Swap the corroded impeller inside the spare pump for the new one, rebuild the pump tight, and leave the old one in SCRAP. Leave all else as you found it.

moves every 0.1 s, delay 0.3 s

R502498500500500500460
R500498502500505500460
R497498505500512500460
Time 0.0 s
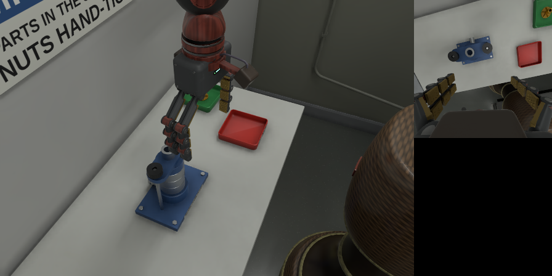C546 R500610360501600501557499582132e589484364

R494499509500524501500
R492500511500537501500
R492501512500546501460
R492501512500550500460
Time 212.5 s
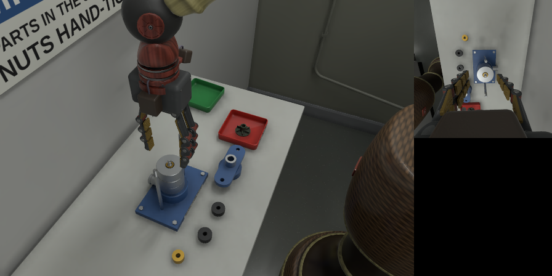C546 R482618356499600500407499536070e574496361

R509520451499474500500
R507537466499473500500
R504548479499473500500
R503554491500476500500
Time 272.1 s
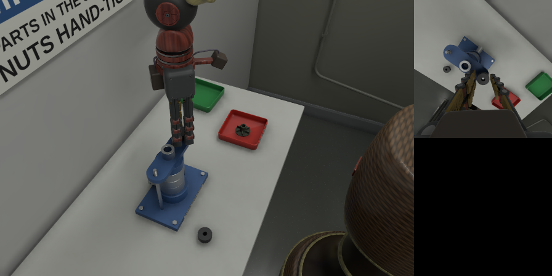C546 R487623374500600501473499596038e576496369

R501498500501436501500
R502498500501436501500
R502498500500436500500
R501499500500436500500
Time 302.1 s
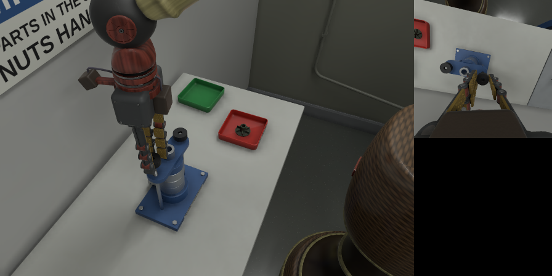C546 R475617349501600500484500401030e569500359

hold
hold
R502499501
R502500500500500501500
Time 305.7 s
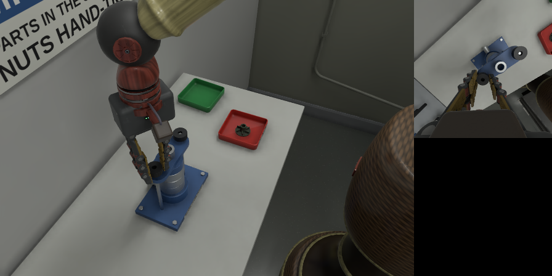C546 R475623349501600500590499543030e567502359

R501498500499565500500
R501498500499565500500
R501498500500561500514
R501498500500540500508
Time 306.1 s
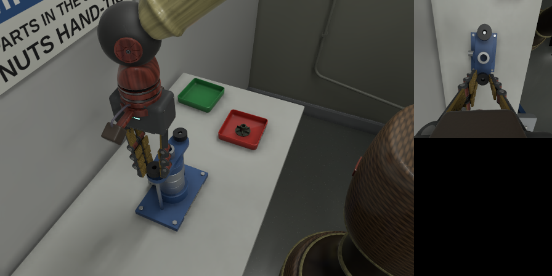C546 R476623349500600500590500456030e568502359

hold
hold
hold
hold
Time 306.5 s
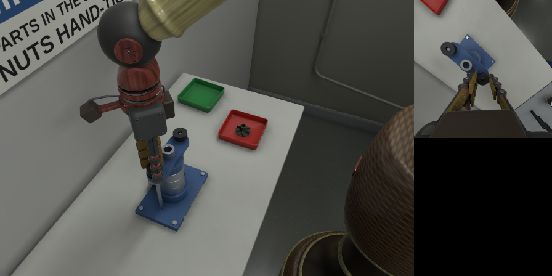C546 R476623349500600501533500406030e568502358

hold
R502498500
hold
hold
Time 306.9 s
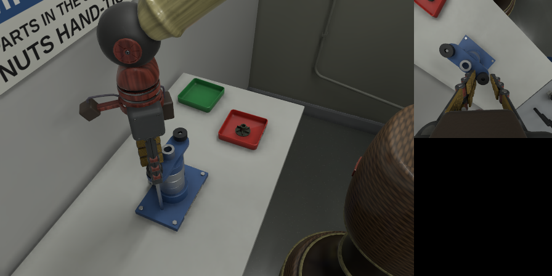C546 R475623349500600500531500405038e568502358

R501498500500475501500
R502498501500450501500
R502498501500437500500
R502498501500437500500
R501498501500436501500
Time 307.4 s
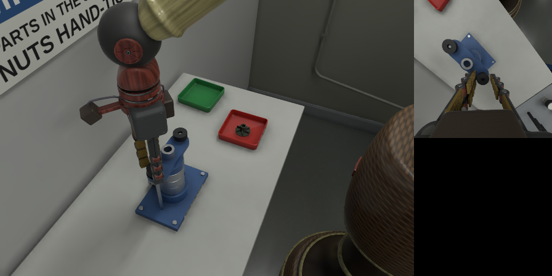C546 R475623349500600500551500414038e568501358

R501498501500436501500
R502498501501436501500
R502498501501436500500
R502498500501436500500
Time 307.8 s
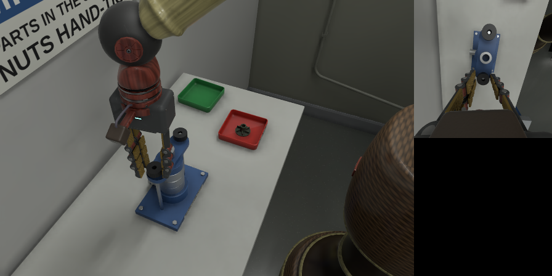C546 R475623349500600500597500474038e568501359

R501498500500436500500
R501498500500436501500
R501498501500436501500
R501497501501436501500
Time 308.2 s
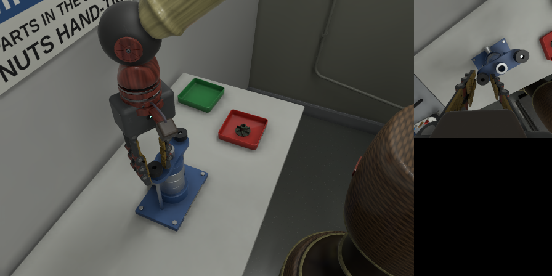C546 R475623349500600500573500568038e568501359

R501498500501436500500
R501498500501436500500
R501498500501436500500
R501497500500436501500
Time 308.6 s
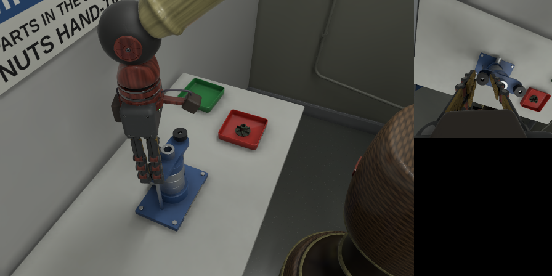C546 R475623350500600500503500600038e568501359

R502498500500436501500
R502498500500436501500
R502498500501436501500
R502498499501436500500
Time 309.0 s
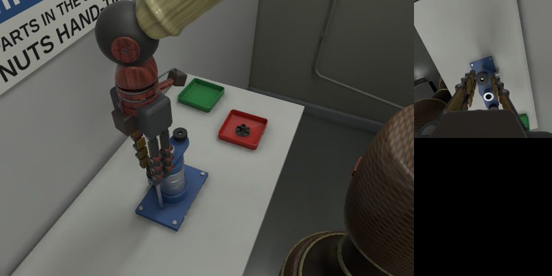C546 R475623349500600500417500556038e567502359

R502498499501436500500
R502498500500436500500
R502498501500436501500
R502498501500436501500
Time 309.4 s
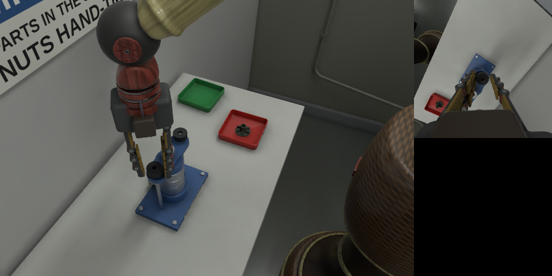C546 R475623349500600501405501469038e568502358

R502498500500440501489
R502498500500461500500
R502498500500484500500
hold
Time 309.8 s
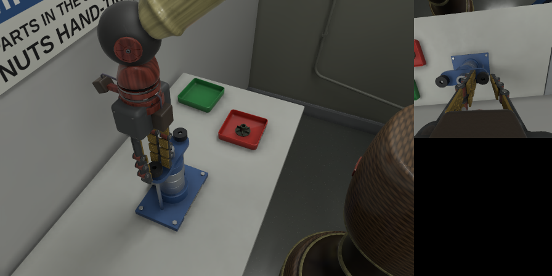C546 R475623349500600500464500407038e568501359

hold
hold
hold
hold
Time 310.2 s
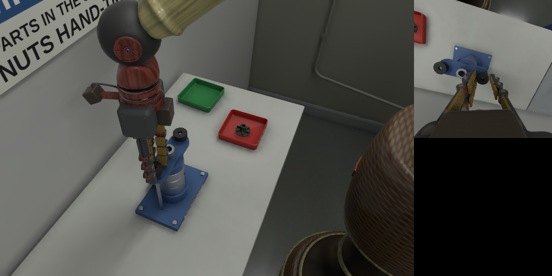C546 R475622349500600500488500401032e568501359

R502498500500504500500
R501498500500525500500
R501498500500548500500
R501498500500561500500
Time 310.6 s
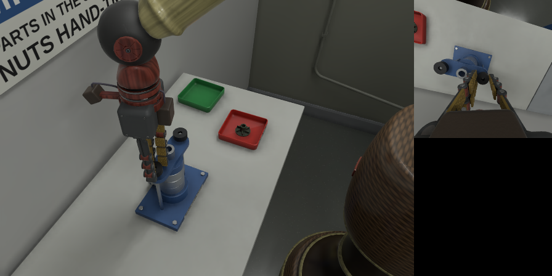C546 R475623349500600500487500401030e568501359

R501498500499564500500
R501498500499564500500
R501498500499564499500
R501498500499564500500
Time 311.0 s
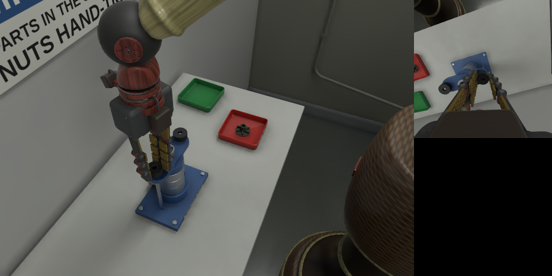C546 R475623349500600501429500429030e568501358

R501498500499564500500
R500498500499564500500
R500498500499564500500
R500498500499564500500
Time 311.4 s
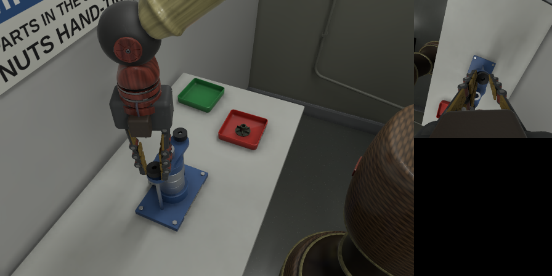C546 R475623349500600501401500511030e568502358

R500498500499564500500
R500498500499565500500
R500498501499565501500
R500498501499564501500
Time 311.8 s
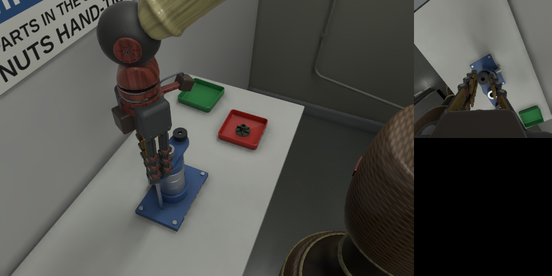C546 R475623349501600501447500585030e567502358

R501498501499564501500
R501498501499564500500
R501498501499564501500
R501498501499564501500
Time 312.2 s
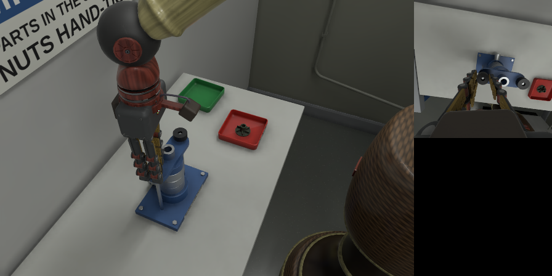C546 R476623349501600500523499597030e567502358

R501498501500564501500
R501498501500565500500
R501498501500565500500
R501498501500564500500
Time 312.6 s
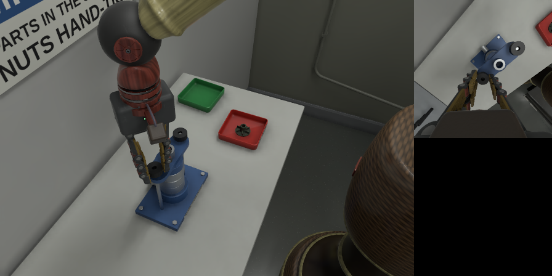C546 R476623349500600500595500533030e568502359

R501498501500564500500
R501498501499564500500
R501498501499560500515
R501498500500539500508
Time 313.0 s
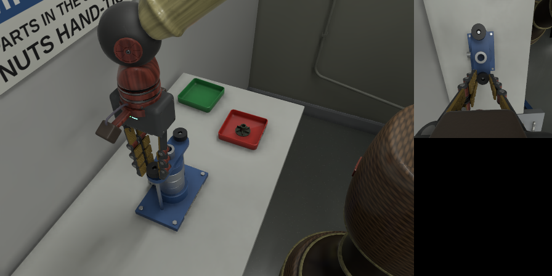C546 R475623349500600500590500456030e568501359

R502498500500516500500
hold
hold
hold
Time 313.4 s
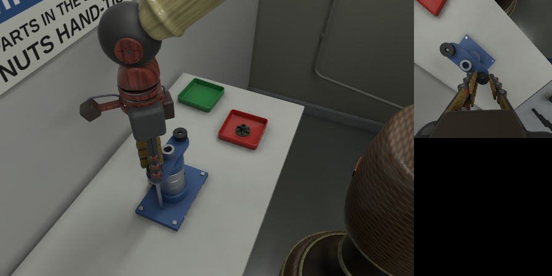C546 R475623349500600500531500405030e568501358

hold
hold
R501498501500475500500
R501498501500450500500
R502498501500437501500
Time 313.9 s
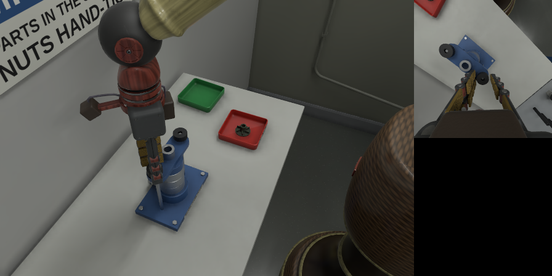C546 R475623349500600500531500405038e568501358

R502498501501436501500
R502498501501436501500
R501498500501436500500
R501499500500436500500
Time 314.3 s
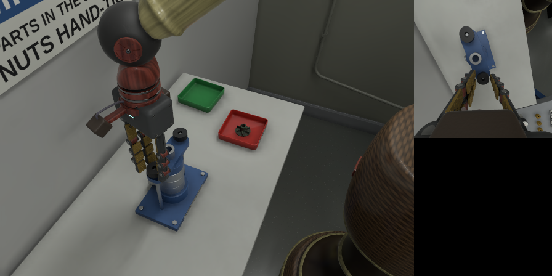C546 R475623349500600500583500444038e568501359

R501498501500436500500
R502498501500436500500
R502498501501436501500
R502498500501436501500
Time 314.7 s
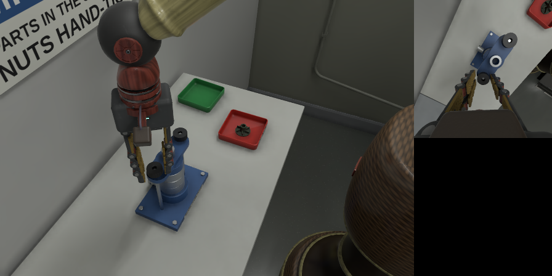C546 R475623349500600500595500530038e568501359

R501498500500436501500
R501498500500436500500
R501499501501436500500
R501498501501436500500
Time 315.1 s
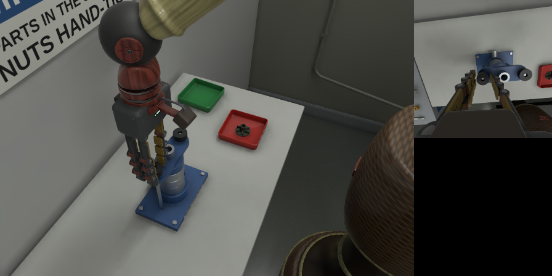C546 R475623349500600500536500593038e568501359

R501498500500436501500
R501498500500436501500
R502498500501436501500
R502498500501436501500
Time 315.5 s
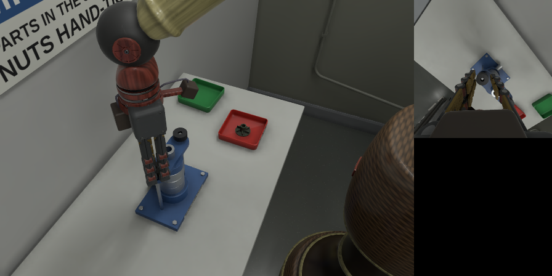C546 R475623349501600500459500591038e567502359

R502498499501436500500
R502498500500436500500
R501498500500436500500
R502498500500436501500
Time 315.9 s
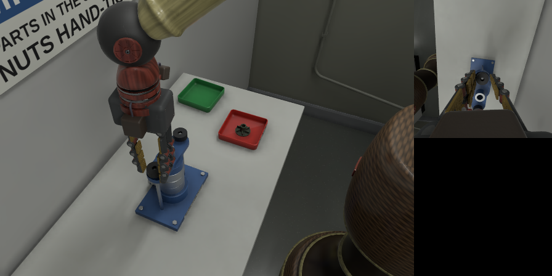C546 R475623349500600500401500514038e568502359

R502498500500436501500
R503497500501436501500
R502498500501440501488
R502498500500461500500
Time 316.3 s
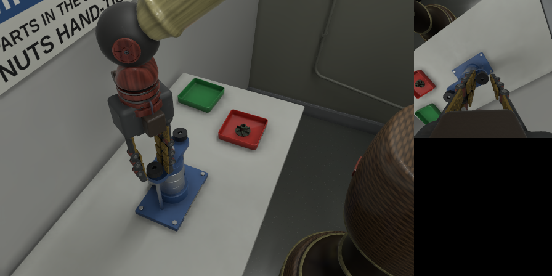C546 R475623349500600500428500431038e567502359

R502499500500484500500
hold
hold
hold
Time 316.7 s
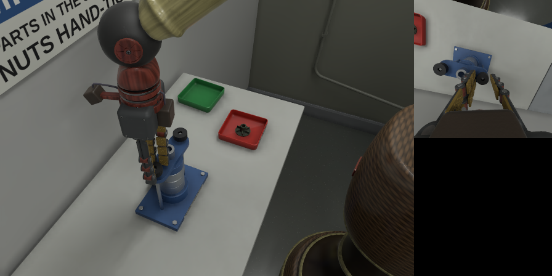C546 R475623349500600500487500401038e568502358

hold
R501498500
R501498500500504500500
R501498500499525500500
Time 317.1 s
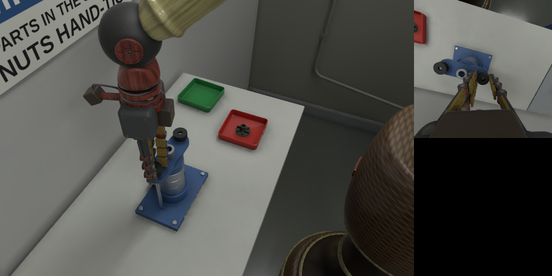C546 R475623349500600500488500401030e568501358

R501498500499548500500
R501498500499561500500
R501498500499564500500
R501498500499565500500
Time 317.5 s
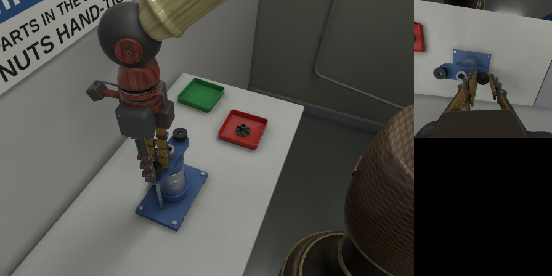C546 R475623349500600500466500406030e568502358

R500498500499564500500
R500498500499564500500
R500498500499564500500
R500498500499564500500
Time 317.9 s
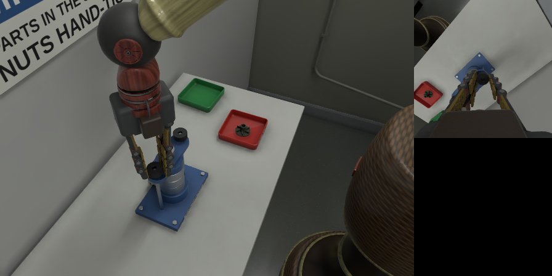C546 R475623349500600501406500467030e568502358

R500498501499564500500
R500498501499565500500
R500498501499565500500
R500498501499564500500
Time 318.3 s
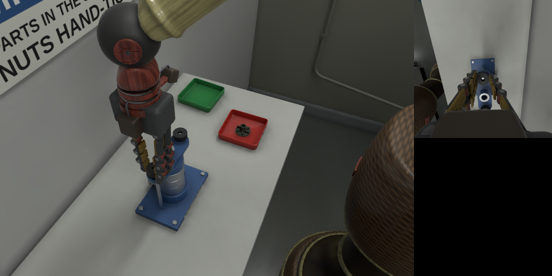C546 R475623349500600501410500543030e567502358

R501498501499564501500
R501498501499564501500
R501498501499564501500
R501498501499564500500
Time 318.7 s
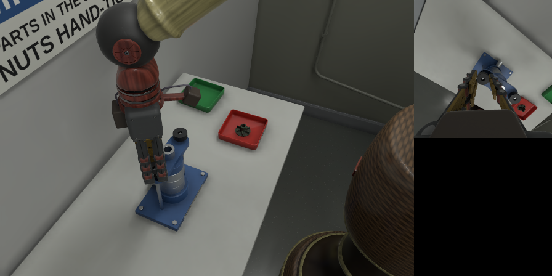C546 R475623349501600501478500598030e567502358

R501498501499564500500
R501498501499565501500
R501498501500565501500
R501498501500564501500
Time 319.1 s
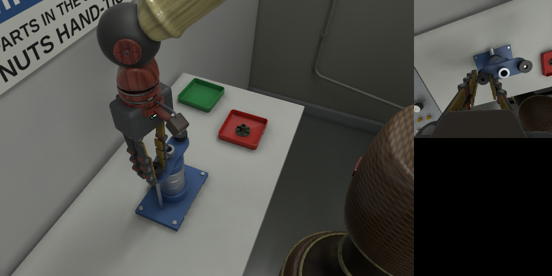C546 R475623349501600500571499570030e567502358

R501498501500564501500
R501498501500564500500
R501498500499564500500
R501498500499564500500
